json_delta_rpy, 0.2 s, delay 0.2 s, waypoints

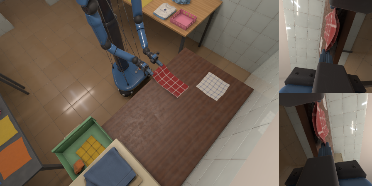R 516 -68 38, 99 2 -15, 15 0 99, 2. L 520 67 39, 99 -7 -15, -15 1 -99, 2. Base. Camera 1026 -632 1232, -35 25 -90, 72 69 -8

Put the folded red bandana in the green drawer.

{"right": {"position": {"x": 21.2, "y": -0.4, "z": 55.0}, "rotation": {"roll": -0.2, "pitch": 2.5, "yaw": 0.0}, "grip": 0.01}, "left": {"position": {"x": 21.2, "y": -0.4, "z": 55.0}, "rotation": {"roll": 0.0, "pitch": 2.2, "yaw": -0.2}, "grip": 0.00}, "base": {"forward": 0.1, "left": -0.3, "turn_left": 0.0}}
